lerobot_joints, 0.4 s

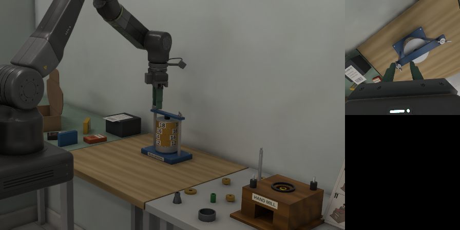R joints -11 50 72 0 58 38, 636 49 183, 0 0 -100, -46 -89 0, 40. Torso joints 456. Base. Camera -674 -1419 658, 66 70 -25, 73 -68 3
{"j1.pos": -11.2, "j2.pos": 49.7, "j3.pos": 72.5, "j4.pos": 0.3, "j5.pos": 57.9, "j6.pos": 38.5, "grip.pos": 37, "t1.pos": 455.9, "forward.pos": 0.0, "left.pos": 0.0, "turn_left.pos": 0.0}

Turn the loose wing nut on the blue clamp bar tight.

{"j1.pos": -9.3, "j2.pos": 49.0, "j3.pos": 74.1, "j4.pos": -0.3, "j5.pos": 56.7, "j6.pos": 41.5, "grip.pos": 37, "t1.pos": 455.9, "forward.pos": -0.1, "left.pos": 0.1, "turn_left.pos": 0.0}
